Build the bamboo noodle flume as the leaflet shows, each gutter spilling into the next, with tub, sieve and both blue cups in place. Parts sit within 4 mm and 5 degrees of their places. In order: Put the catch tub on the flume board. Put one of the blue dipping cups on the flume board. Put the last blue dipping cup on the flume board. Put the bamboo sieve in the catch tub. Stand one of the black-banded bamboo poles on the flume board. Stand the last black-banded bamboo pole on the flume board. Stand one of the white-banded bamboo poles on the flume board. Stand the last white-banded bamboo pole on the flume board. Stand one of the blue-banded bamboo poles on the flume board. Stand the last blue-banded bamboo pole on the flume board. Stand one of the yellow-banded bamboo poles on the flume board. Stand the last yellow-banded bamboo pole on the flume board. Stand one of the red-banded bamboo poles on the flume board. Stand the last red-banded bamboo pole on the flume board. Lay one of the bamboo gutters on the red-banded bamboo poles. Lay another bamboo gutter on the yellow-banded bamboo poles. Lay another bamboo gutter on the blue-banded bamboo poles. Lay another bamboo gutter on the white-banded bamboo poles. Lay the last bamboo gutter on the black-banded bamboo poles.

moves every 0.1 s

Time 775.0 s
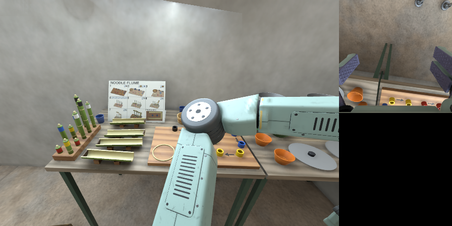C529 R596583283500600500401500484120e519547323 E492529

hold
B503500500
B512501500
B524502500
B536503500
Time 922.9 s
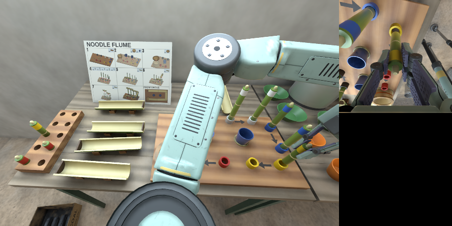C548 R597593298478597497515500401020e524539325 E492548

R500513499
R501514500
R500515500
R500514500
R500512500
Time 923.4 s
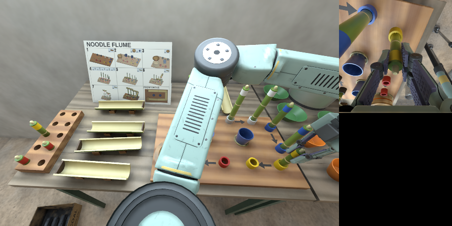C548 R597600298478597498515501401020e524542326 E492548

R500509500
R500506500
R500504500
hold
hold
R500501500500500500520
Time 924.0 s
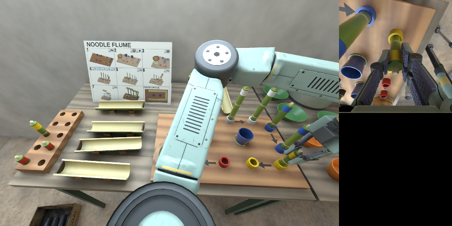C548 R597602298478597497515501401020e524543326 E492548

hold
hold
hold
hold
hold
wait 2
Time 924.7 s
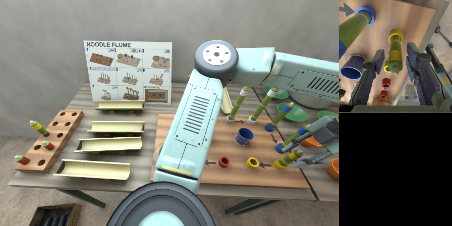C548 R597603298478597497515501401040e524543326 E492548

R500495500
R500488500
R500476500
R499468500
R496467500
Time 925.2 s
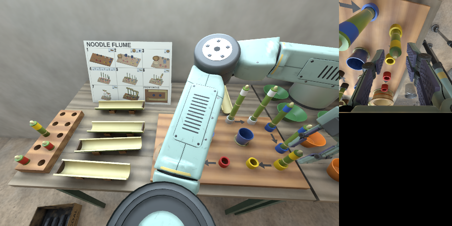C548 R597592298478598497515501401040e524539325 E492548

R491471500
R478476502500500499500
R464481502500500499503
R451485504500500499500
R445490504500500499500
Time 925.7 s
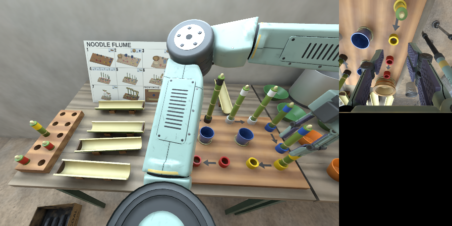C548 R580582299480598498515501401043e510533326 E492548

R440494506500500499500
R439497506500500499500e438507504
R440499507500500499500
R440500508500500499500
R440501509
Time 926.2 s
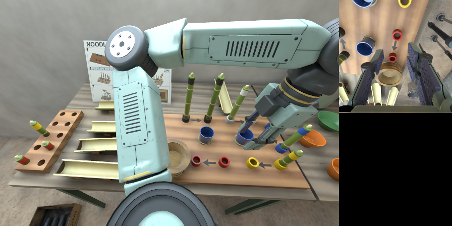C548 R549580302484599499515501401043e477536326 E492548

R440501509499500500500
R442502509499500499500e436515480
R441502510e434509469
R440502510500500500500e433500455
R441502510500500500500e437498446
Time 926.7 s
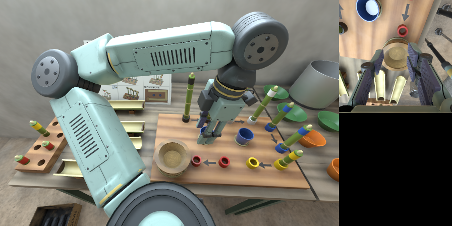C548 R522581306486599498515501401043e443542313 E492548

R441502510500500499500e442501441
R442502510e448501436
R440501511500500499500e455497428
R441501510e464500431
R442501510500500500500e473501434
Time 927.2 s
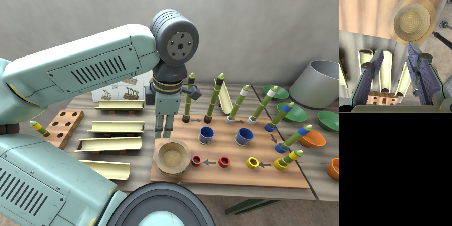C548 R489582312488599499515500401043e418543279 E492548

R441501510500500500500e480500435
R440500510500500499500e487498438
R441499510e492500447
R442500510e497497452
R440500510501500500500e498503462
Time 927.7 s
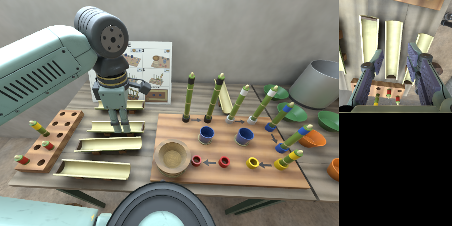C548 R458582316490599498515500401043e412543249 E492548

R440499509501500499500e500502468
R440499510e501501474
R441499509e500503482
R441500509500500499500e501500486
R441500510e503496489
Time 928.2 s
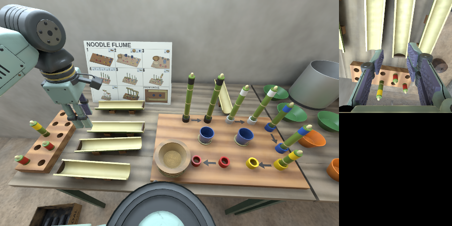C548 R428582320493600498515499401043e412545236 E492548

R441500510501499499500e501499496
R440500510e498505502
R440501509501500500500
R440503509500500499500
R441503509500500499500
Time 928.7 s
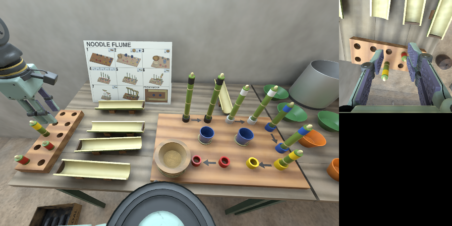C548 R397582324496600499515500401043e411546238 E492548

R441505510501500499500
R444507509501500499500
R449510508500500499500
R459512507500500499500
R473512506
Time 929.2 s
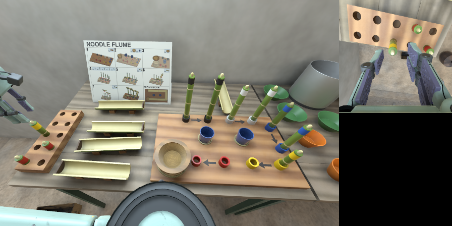C548 R372586326500600500515500401043e409550248 E492548

R485510504501500500500
R494506503
hold
hold
R501501501500500500500
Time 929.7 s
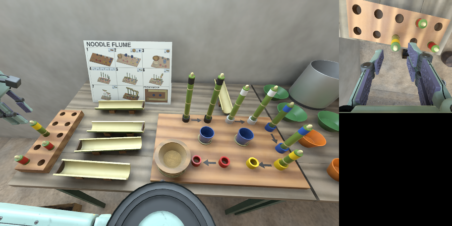C548 R369588327500600500515500401043e409552250 E492548

hold
R500500500
R500502500
R500507500
R500515500
R500524500
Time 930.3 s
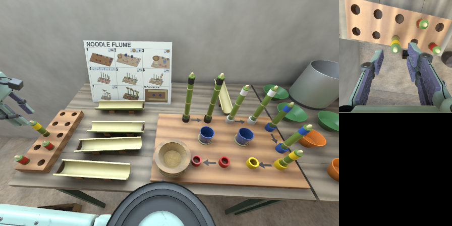C548 R369591327500600500515500401043e408554249 E492548

R500528500
R500527500
R500522500
R501517500
R500512500
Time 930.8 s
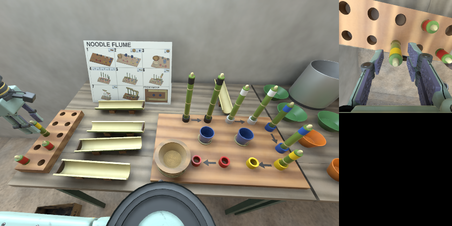C548 R370603327500600500515500401043e407560247 E492548

R500508500
R500505500
hold
hold
R500499500500500500460
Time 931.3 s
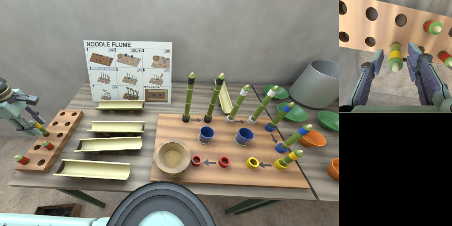C548 R370606327500600500515500401043e407561246 E492548

R500499500500500500460
R500500500500500500460
R500500500500500500462
hold
hold
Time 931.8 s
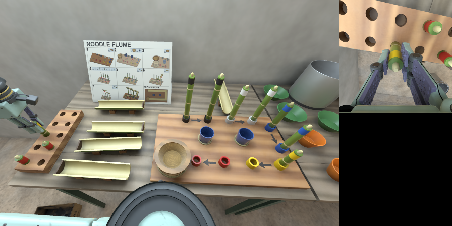C548 R370606327500600500515500401020e407561246 E492548

hold
hold
hold
hold
hold
hold
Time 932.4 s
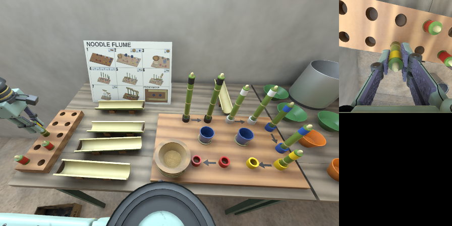C548 R370606327500600500515500401019e407561246 E492548

R500495500
R500489500
R500479500
R501473500
R508472500
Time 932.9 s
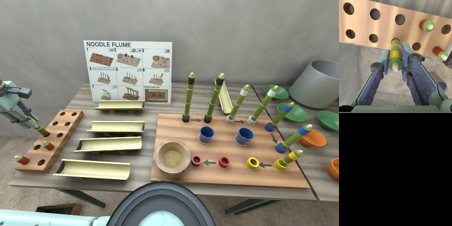C548 R370597327500600500515500401019e408557247 E492548

R517475500e505480496
R531479499e507476488
R544482498e507478484
R553486496
R556489495
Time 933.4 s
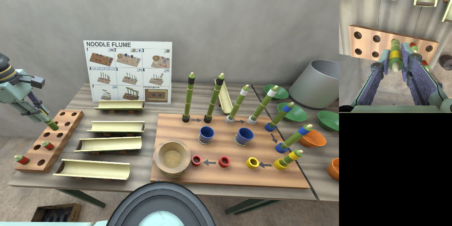C548 R387588327499600500515500401019e411547241 E492548

R558492494
R558494493
R559495493
R559496493
R558497492e501498498
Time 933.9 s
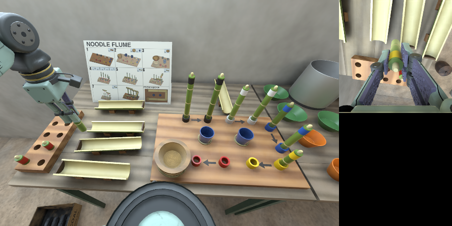C548 R420584323499600500515500401019e413543235 E492548

R558497492
R558497492
R560497492
R560497491e501495512
R559497491e497503520
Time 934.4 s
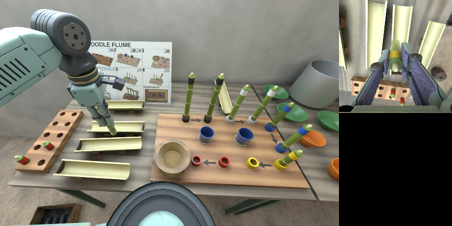C548 R450583319499600500515500401019e414539237 E492548

R557498492e496505526
R559498492e500498529
R560497491e501498536
R559497491e505493537
R558498492e508492542
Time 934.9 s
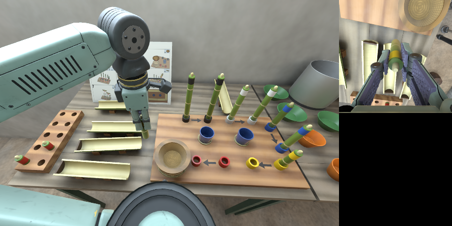C548 R480582315499600500515500401019e414538253 E492548

R558498492e511493548
R560497491e514497557
R559498491e520498560
R558499491e526501565
R559499491e533506571
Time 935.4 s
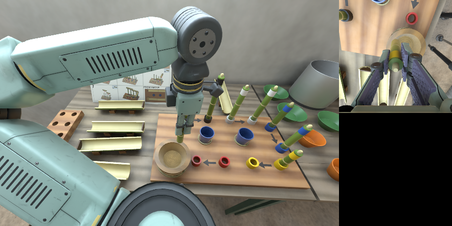C548 R510581310499600500515500401019e423535281 E492548

R559500491e541503566
R559501491e548503562
R558502491e554505557
R559503490e559507554
R558504490e562506545
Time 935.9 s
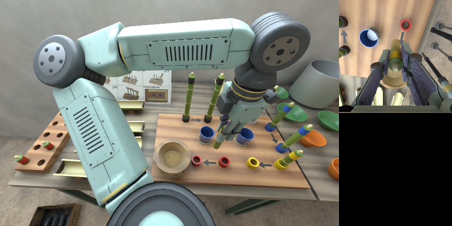C548 R540582306499600500515500401019e449536313 E492548

R558506490e564508539
R558510489e564504530
R554513490e560507523
R548515490e554512519
R538517491e542512513
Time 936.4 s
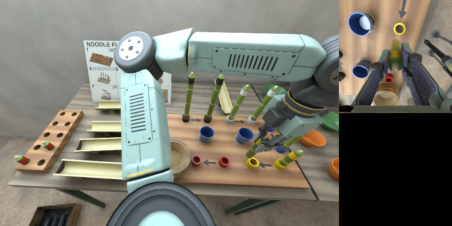C548 R567588300499600500515500401019e480540328 E492548

R524515494
R513511497
R506506499
hold
hold
hold
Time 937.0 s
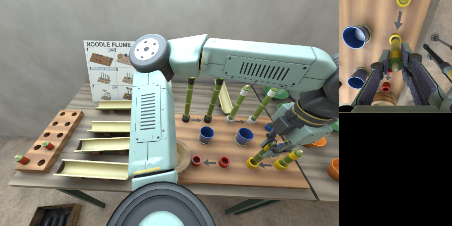C548 R572592299500600500515500401019e488541330 E492548

R500504501
R500509501
R500513500
R500514500500500499500
R500515500
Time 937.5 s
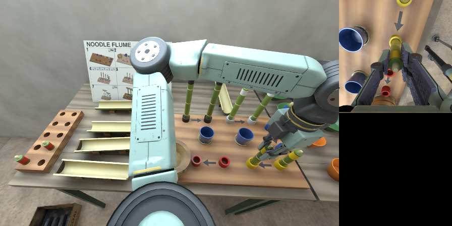C548 R572597299501600500515500401019e488543331 E492548

R500514500
R500511500
R500508500
R500506500
R500504500
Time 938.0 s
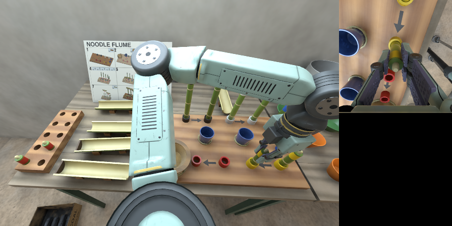C548 R572602299501600500515500401019e487546332 E492548

hold
hold
R500501500500500500521
hold
hold
hold
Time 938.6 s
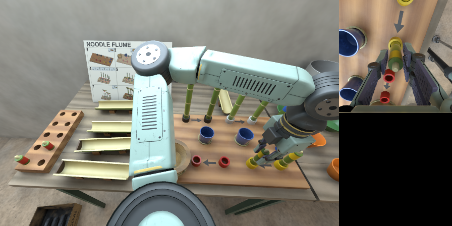C548 R572602299501600500515500401030e487546332 E492548

hold
hold
hold
hold
hold
hold
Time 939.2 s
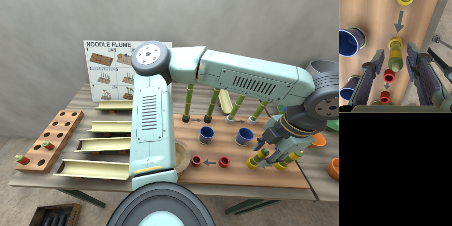C548 R572602299501600500515500401040e487546332 E492548

R500495500
R500488500
R500477500
R499470500
R497469500
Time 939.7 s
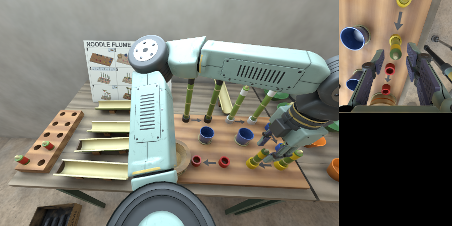C548 R572592299501600500515500401040e487542330 E492548

R493473500
R480478500
R465482501e468503496
R452489503
R445496505
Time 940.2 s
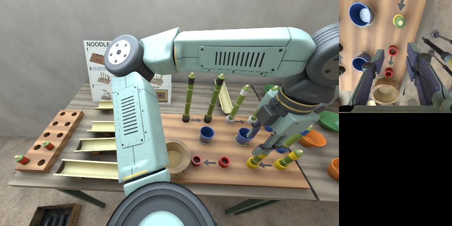C548 R556583300502600500515500401040e474541328 E492548

R441501507
R441504507e439515478
R441506508e435510468
R442507507e435505457
R440507507e435505447
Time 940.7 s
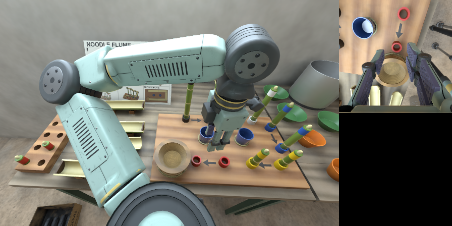C548 R526585303502600500515500401040e442548314 E492548

R440506507e439501437
R440505507e445497427
R440505506e453495420
R441504505e463502424
R442504505e473505428
